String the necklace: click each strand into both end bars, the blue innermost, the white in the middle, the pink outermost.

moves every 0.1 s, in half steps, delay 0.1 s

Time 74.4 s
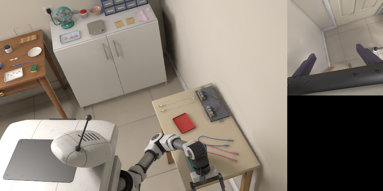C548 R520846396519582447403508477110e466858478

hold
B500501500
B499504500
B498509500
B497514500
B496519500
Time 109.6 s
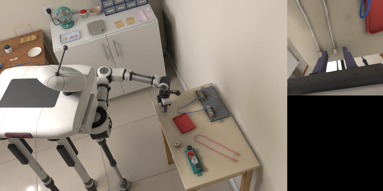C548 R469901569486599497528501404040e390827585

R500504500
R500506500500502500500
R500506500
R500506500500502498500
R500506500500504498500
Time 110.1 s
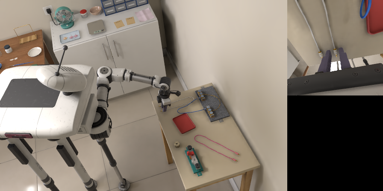C548 R469902569486599497527500404022e390827585

R498508500
R498508500
R498508500
R498508498
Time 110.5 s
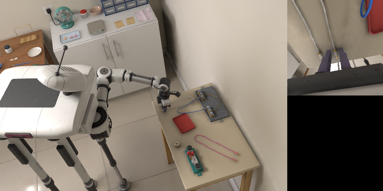C548 R469903569487599497526500403022e389828585

R496508498
R496508500
R498508500
R500500500
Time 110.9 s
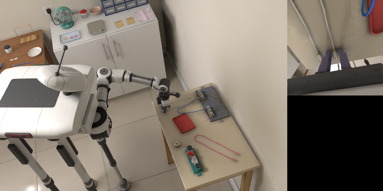C548 R469905569487599497526500403022e389829585

hold
hold
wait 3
R502500500500500500478
hold
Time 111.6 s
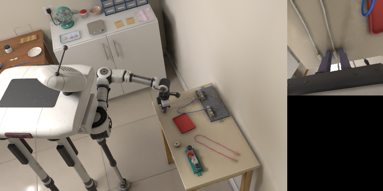C548 R469905569487599497526500403022e389829585

hold
hold
hold
hold
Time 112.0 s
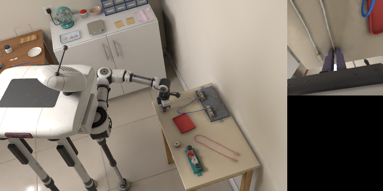C548 R469905569487599497526500403008e389829585

R502494502
R504480502500496500500
R508470504504486498500
R512464504508472494500
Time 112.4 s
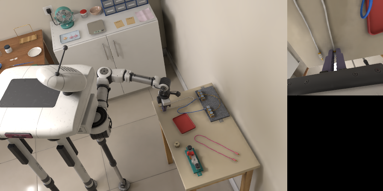C548 R470902569487599497528500404008e389829585

R516462503512458486500e486472496
R518462505515450480500
R522462507515446476500
R524464507515446472500
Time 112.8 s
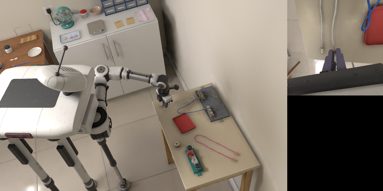C548 R473894570499600504557504418008e387823584

R526466509513446468500e476478495
R530468509511446466500e480486497
R532472509509446466500e486496498
R534476509505446466500e492504500
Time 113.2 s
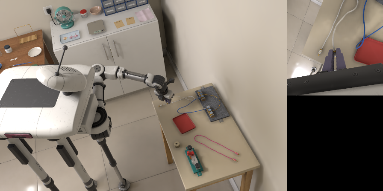C548 R479886572518597517585493448008e382820584

R538476511499446466500e496510502
R540478513495446466500e506512502
R542482513491446468500
R544486513487444470500
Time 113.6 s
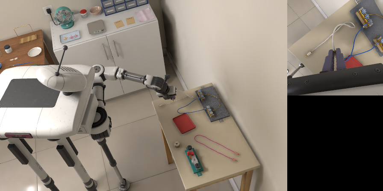C548 R487882574533591526594470485008e381821584

R546488515483444475500
R546490515479444479500
R546492515475444483500e540518503
R546494515472446487500e546516501
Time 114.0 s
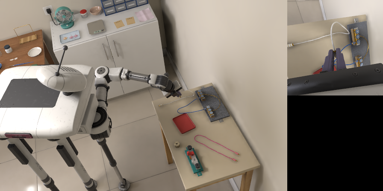C548 R497879577537588528584455529008e388827585

R547494517472446491500e552514498
R547496517470444495500e556512496
R538502515470446499500e554512494
R524512513472448503500e548510492
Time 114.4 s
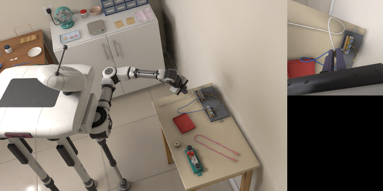C548 R507878581532592522561462569008e399830585

R514524512474448505500
R508534510474446505500
R508542506474444505500
R514544506476444507500e538524491
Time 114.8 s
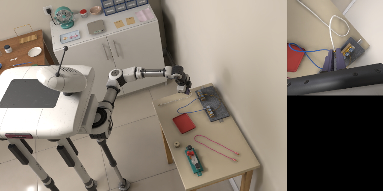C548 R510884583521597513529481594008e408834583

R520542507478444507500e542518489
R522536507482446505500
R524532507486452502500
R528528507492462500500
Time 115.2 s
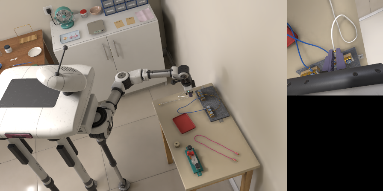C548 R515893585513599505489497599008e416839581

R526522507496476500500
R520512507498490500500
R514506506
hold
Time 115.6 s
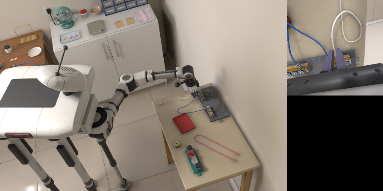C548 R520897586512599503474500597008e423842578

hold
hold
R506504500500498500500
R512506500
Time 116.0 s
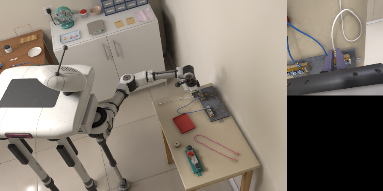C548 R520897586512599503474500597008e423842578

R512506502
R508502504
R508500502500500498500
R508498502
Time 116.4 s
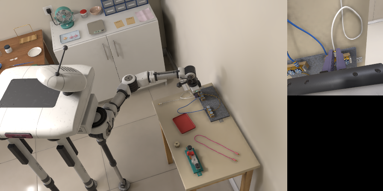C548 R522898587512599503473500596008e426842577

R508498502
R508498502
R508498502
R506498502502500498500
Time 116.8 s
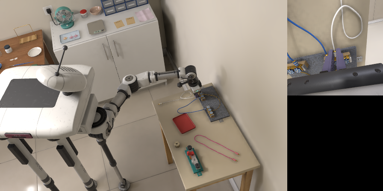C548 R523898587512599503473500596008e427842576

hold
hold
R510498504
R512498504
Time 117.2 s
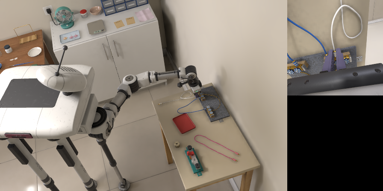C548 R523898587512599504473500596008e427842576

R516498503
R514498504
R510498504
hold
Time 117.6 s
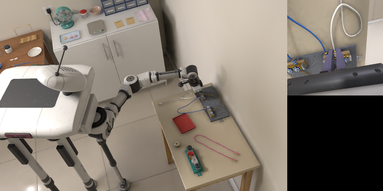C548 R525898587511599503473500596008e429842576

R504498502e494490504
R500498500e486490506
R498498500e490500504
hold
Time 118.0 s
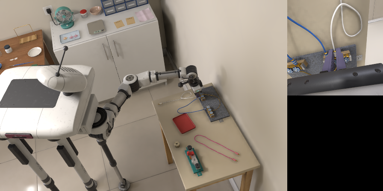C548 R525898587512599504473500596008e428841576

hold
hold
R500498500500500500510
R498498500500500500506
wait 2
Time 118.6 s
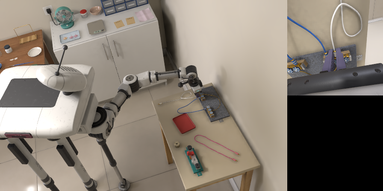C548 R525898587513599504473500596008e427842576

R500496500
R498484498
R494470498500504500526
R488460498504518500500
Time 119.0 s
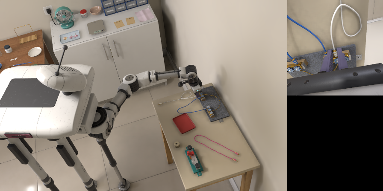C548 R524897587513599504473500596014e427841576

R482456497508534500500
R472464495512548498500
R466474493518554495500
R462484493522556495500
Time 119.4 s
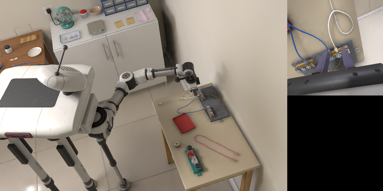C548 R520888586515599506496494600039e422837579

R460490493524556495500
R458496495526556495500
R456498495528556495500e430476514
R456500493530554497500e430472512
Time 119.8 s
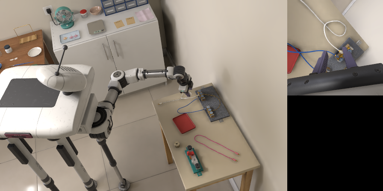C548 R511885585524596516536476590040e408837583

R456500493530554499500e438480508
R458500493530554501500
R456506495530552505500
R456502495528552511500
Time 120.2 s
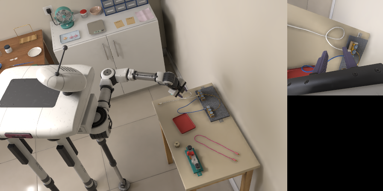C548 R502886584534590526567457561040e394832585

R454502495526554515500
R454504495525554519500e456470497
R456504495523552521500e464464495
R456504497517552525500
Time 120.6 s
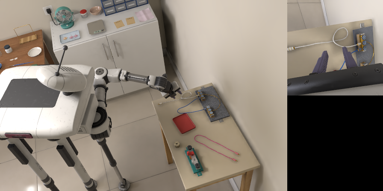C548 R492886583536588531588457520040e383827585

R456504497513552530500
R456504497507552532500
R456506499503552534500
R458506501499552534500
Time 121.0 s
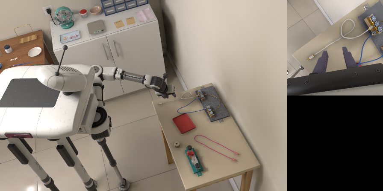C548 R483887582529592527595476479040e378821584

R460506501495552536500
R460506501491552534500e506488498
R462508503487552532500e508494500
R466516505485552530500e514504502
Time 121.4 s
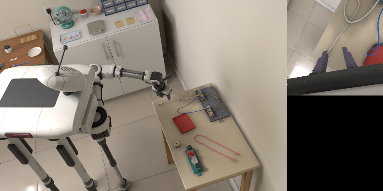C548 R474888582513598516583498444040e378818583

R474524505483552529500e522516505
R482530505483550525500e528524507
R488532504483548521500e530526507
R492532502486540514500e526524505
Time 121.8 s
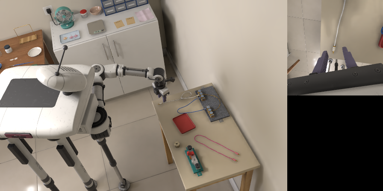C548 R468893583496600502556504417040e381820584

R494530500490532510500e518520503
R496526498494522506500e512512502
R496520498496512502500e508512502
R498510500
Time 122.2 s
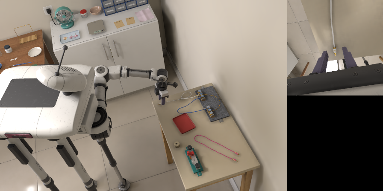C548 R466899583487599496533500406040e386825585

R500502502500502500500
R500500500
hold
R500500500500500500482
